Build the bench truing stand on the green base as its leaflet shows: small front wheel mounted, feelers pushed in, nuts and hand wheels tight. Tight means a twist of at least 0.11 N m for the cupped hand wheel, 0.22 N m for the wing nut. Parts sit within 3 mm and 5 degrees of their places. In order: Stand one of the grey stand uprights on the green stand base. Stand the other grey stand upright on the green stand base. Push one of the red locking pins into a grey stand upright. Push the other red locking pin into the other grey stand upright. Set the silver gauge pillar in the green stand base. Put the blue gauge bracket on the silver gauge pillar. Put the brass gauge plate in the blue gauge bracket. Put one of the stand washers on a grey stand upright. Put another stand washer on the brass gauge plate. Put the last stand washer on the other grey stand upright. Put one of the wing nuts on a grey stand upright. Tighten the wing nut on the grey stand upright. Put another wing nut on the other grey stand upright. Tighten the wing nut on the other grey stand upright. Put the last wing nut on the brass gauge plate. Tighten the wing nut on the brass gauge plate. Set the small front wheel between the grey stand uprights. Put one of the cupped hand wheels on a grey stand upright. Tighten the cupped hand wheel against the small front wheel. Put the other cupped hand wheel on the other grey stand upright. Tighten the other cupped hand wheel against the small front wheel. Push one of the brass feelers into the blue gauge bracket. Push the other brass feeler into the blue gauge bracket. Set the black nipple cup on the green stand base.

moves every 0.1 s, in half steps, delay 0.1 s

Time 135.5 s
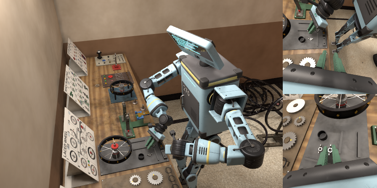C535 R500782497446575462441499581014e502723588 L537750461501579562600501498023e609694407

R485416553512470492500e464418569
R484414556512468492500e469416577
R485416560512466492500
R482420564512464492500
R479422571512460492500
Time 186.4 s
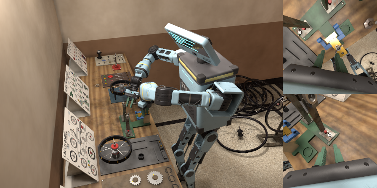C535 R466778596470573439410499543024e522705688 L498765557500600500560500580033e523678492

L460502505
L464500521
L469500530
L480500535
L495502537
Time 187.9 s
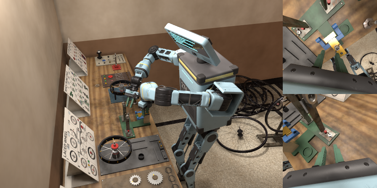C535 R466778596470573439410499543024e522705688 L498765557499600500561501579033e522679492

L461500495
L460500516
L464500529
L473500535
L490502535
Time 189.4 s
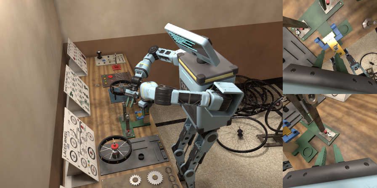C535 R466778596470573439410499543024e522705688 L499765558499600500561501580033e522678493

L465500483
L463500505
L464500526
L467500534
L475500531
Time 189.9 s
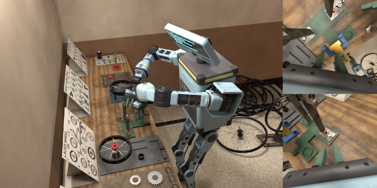C535 R466778596470573439410499543024e522705688 L491766557500600499561501579033e522681494

L494500523
L507500517
hold
hold
L507500503
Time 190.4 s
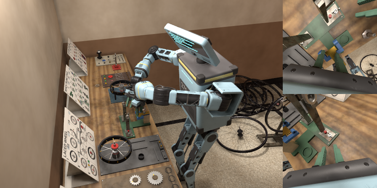C535 R466778596470573439410499543024e522705688 L488766562499600499560501580032e521683499

hold
hold
hold
L524500515
L545500525
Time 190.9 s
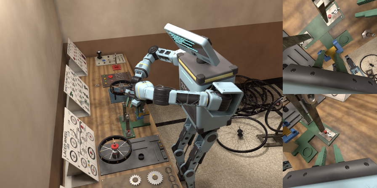C535 R466778596470573439410499543024e522705688 L488766562499600499560501580032e521683499

L550500508e503482498
L546500482e504478476
L536500467e504482466
L526502464
L503500465
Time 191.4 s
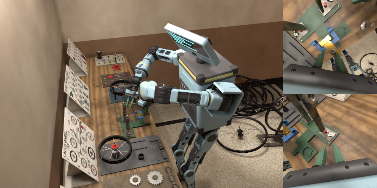C535 R466778596470573439410499543024e522705688 L499766561499600500560501580033e522679497

L481502464
L465500473
L461500487
L464500511
L465500527
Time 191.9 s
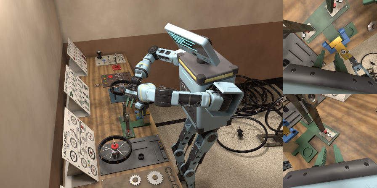C535 R466778596470573439410499543024e522705688 L493766555500600499561501580033e522679491

L471500536
L480500535
L503502534
L524500532
L539500522
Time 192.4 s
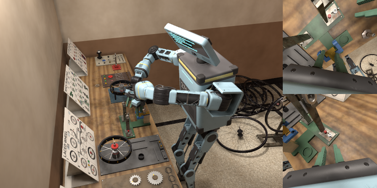C535 R466778596470573439410499543024e522705688 L488766563499600499560501580032e521683500

L545500506
L540500488
L536500474
L525502472
L512500482500502500493
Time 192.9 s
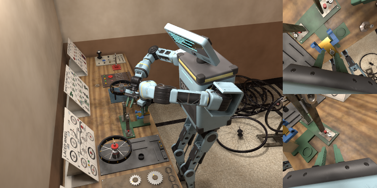C535 R466778596470573439410499543024e522705688 L497766563499600499560501580033e522679498

L499500498
L491500508500504500500
L487500513500506500500
L488502515500506500500
L493508512500504500500
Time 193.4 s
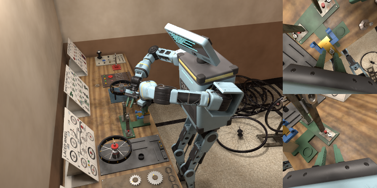C535 R466778596470573439410499543024e522705688 L498766563500600500563500577026e522680497

L497512507
hold
hold
L500500500500500500474
hold
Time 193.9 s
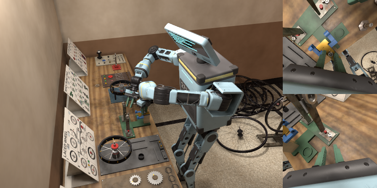C535 R466778596470573439410499543024e522705688 L497767564500600500564500576026e521681499

hold
hold
L496502498500502500500
L496502498498510501500
L496500498498520501500
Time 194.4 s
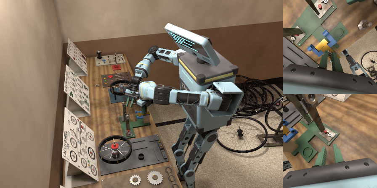C535 R466778596470573439410499543024e522705688 L497768565500600500566500575015e521682499

L498500497498530501500
L498500497500534500500
L498500497500536500500
L498500497500536500500
L498500497498536501500
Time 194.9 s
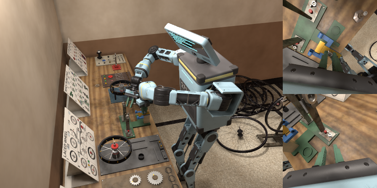C535 R466778596470573439410499543024e522705688 L497768565500600500582500557015e521683499

L498500497498536501500
L499500498500532500500
L499500498500524500500
L499500498500514500500
hold
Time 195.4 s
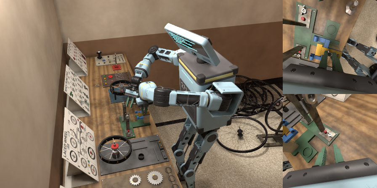C535 R466778596470573439410499543024e522705688 L497768565500600500594500533015e521684498

hold
L499500498500504500510
L499500498500504500509
L499500498500502500500
hold
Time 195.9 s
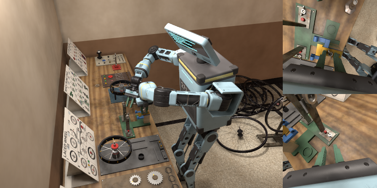C535 R466778596470573439410499543024e522705688 L497768564500600500595500530024e521684498

L500496500
L500476500e503478501
L498456497500494500500
L495454484500478500500
L489468472500460500500
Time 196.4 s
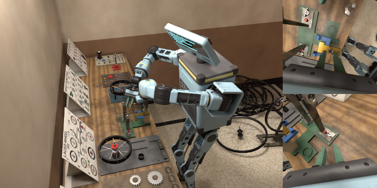C535 R466778596470573439410499543024e522705688 L496763564499600500595501532024e522680498

L485480462500446500500
L483490459500440500500
L481492457500438500500
L483494456500436500500
L483494456500436500500
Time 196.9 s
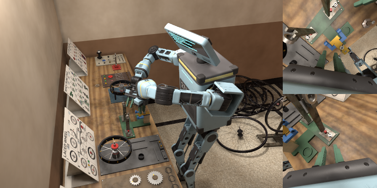C535 R466778596470573439410499543024e522705688 L492757553499600500564501577024e523675490

L483496456500438500500
L481498457500438500500e509484477
L481500457500436500500
L481498457500436500500
L483502456500438500500
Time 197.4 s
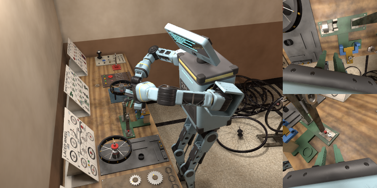C535 R466778596470573439410499543024e522705688 L488756543500600500515501599024e526671483

L483502456500438500500
L483504456500438500500
L481504457501438502500
L481506457500438500500
L483506456500438500500e506492487
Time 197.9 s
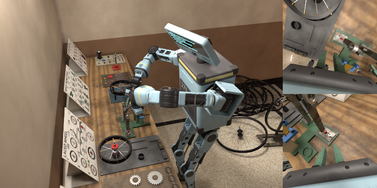C535 R466778596470573439410499543024e522705688 L483757529500600500452500587024e528670477

L483508456500438500500e507490488
L481508457500436500500
L481510457500436500500
L483512456500438500500e505512478
L483512456500438500500e504520473
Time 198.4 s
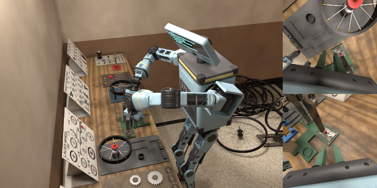C535 R466778596470573439410499543024e522705688 L479759517500600500411500545024e529669473

L481514457498438501500e504520476
L481516457499436503500e504524476
L484518458501436502500e504524476
L483516456500438500500
L484520460500444500500
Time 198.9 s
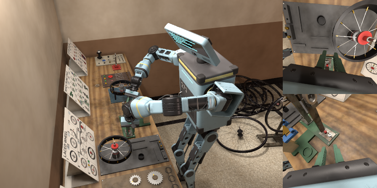C535 R466778596470573439410499543024e522705688 L474763505500600500401500487024e530675466

L485516467500452500500
L491510475500466500500
L496506486500480500500
L498502494500490500500
L499502498500494500500
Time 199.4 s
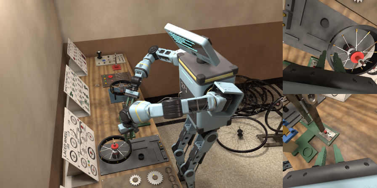C535 R466778596470573439410499543024e522705688 L471767499500600500411500454024e531677465

hold
hold
L500500500
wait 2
L501518502
L503538505502498499500
L503544505502496499500
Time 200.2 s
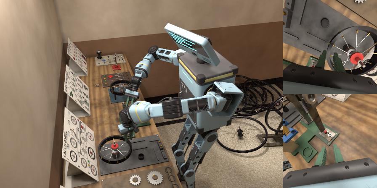C535 R466778596470573439410499543024e522705688 L471767498500600500412500453024e530678465

L501538502
L501534502
L501532502
L500520500
hold
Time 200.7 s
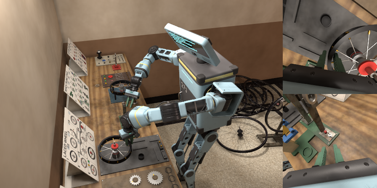C535 R466778596470573439410499543024e522705688 L472779499501600500413501451024e529684466

hold
L501500502501500502476
hold
L500500500500500500500
hold
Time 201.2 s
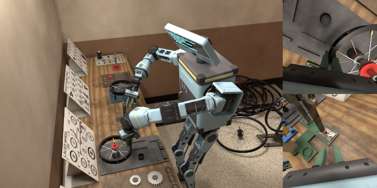C535 R466778596470573439410499543024e522705688 L472779499500600501413500451010e529685466

hold
hold
L499478498
L499456498
L498440501499502503500
L498436501499506506500
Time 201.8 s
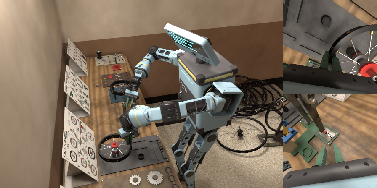C535 R466778596470573439410499543024e522705688 L472774499501600502413502451010e529683465

L497440509503520508500
L494446516507536510500
L493452522510548512500
L493452526514554515500
L494452528515556516500
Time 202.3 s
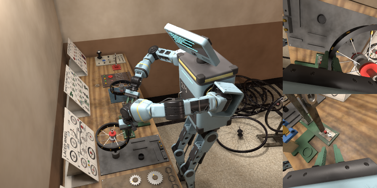C535 R466778596470573439410499543024e522705688 L471759503496599509402498480010e533676461

L495450529514558517500
L496452527513556516500
L496452527514558517500
L494454528513556520500
L494454528513554523500
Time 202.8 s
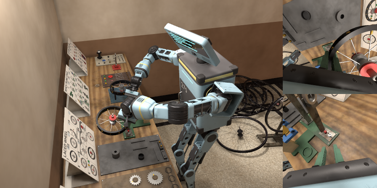C535 R466778596470573439410499543024e522705688 L470747511492596526408483534010e536676455

L497456528512554526500
L496460527511554528500
L494460528513554530500
L494460528514552532500e508508487
L497460528514550532500
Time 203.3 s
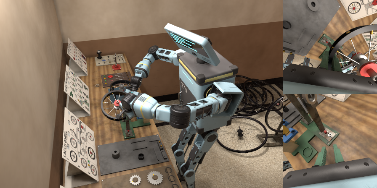C535 R466778596470573439410499543024e522705688 L469736518486590541444459572010e538678452

L496460527512550533500
L496462527512550533500
L496462527510550534500
L496462527510548537500
L497464528510546541500
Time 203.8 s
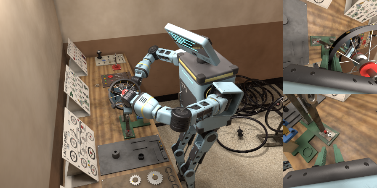C535 R466778596470573439410499543024e522705688 L467726526483581556499443582010e539682450

L497466528511542543500
L496466527510542544500
L495466525509540542500
L496466527509540542500
L497468528510540544500
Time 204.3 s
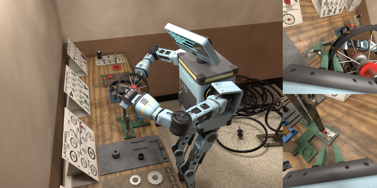C535 R466778596470573439410499543024e522705688 L466717533478569569553450568010e539688449

L499468527510540544500
L499468527508538545500
L498470525505532544500
L498482516504520528500
hold
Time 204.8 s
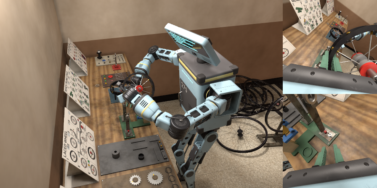C535 R466778596470573439410499543024e522705688 L465709540476556579589480541010e538694451

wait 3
L503498501502500496500
hold
L502500499502500496500
L502500499
hold
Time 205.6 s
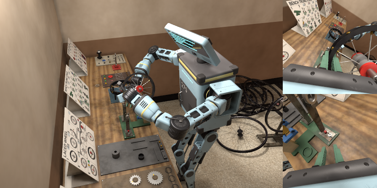C535 R466778596470573439410499543024e522705688 L465709540477555580590480540010e538696451

hold
L499486510503512519500
L498476523506524542500
L499474527508526552500
L498472525506526553500
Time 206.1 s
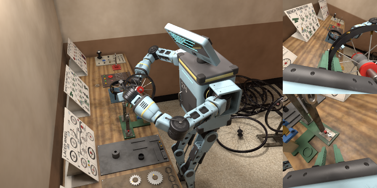C535 R466778596470573439410499543024e522705688 L465708541476552582594490534010e538698451

L498472525506526553500
L498474525507526551500
L498478525505522552500e493528514
L498476525505520554500e494526516
L499478524504516557500e495532518
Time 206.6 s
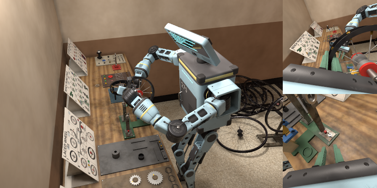C535 R466778596470573439410499543024e522705688 L464701548474535590591540510010e536707455

L498478523504514557500e498534518
L498484523503512555500e497536521
L495484522504510557500e498538523
L498484525505510559500
L499486524505508559500
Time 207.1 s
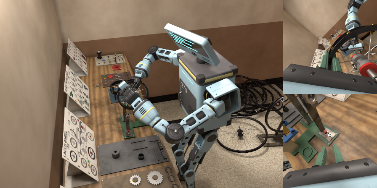C535 R466778596470573439410499543024e522705688 L463696555472518594556583501010e535716460

L499486524504508557500
L500496522502508554500
L500526514502506537500
L500556507502502518500
L501570502
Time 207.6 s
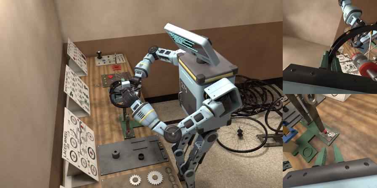C535 R466778596470573439410499543024e522705688 L462696561475501597503600500010e535728470

L503570501
L503570501500502500500
L501570502498502501500
L500556500
L500538500
